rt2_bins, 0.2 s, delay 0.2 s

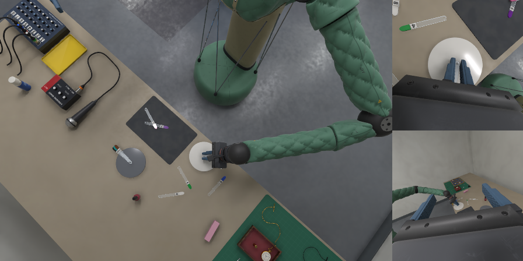R 675 -128 538, 23 97 -7, 97 -23 -3, 110. L 679 408 29, 42 -43 -80, -71 -70 0, 12. Camera 773 435 1071, -14 -13 -98, -72 69 1

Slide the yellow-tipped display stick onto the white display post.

0 128 128 128 128 128 128 0 128 128 128 128 128 128 192
